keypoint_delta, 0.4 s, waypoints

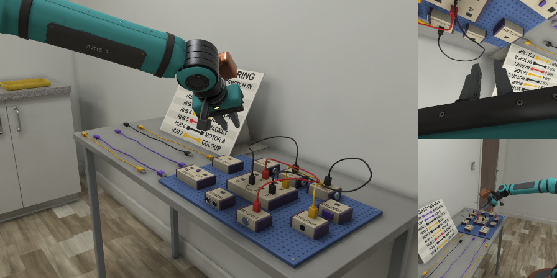R 55 255 900, 34 72 61, -94 25 23, 22. Camera 1199, 0 31 95, 100 0 0

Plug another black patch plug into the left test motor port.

R474478611468537474470543436
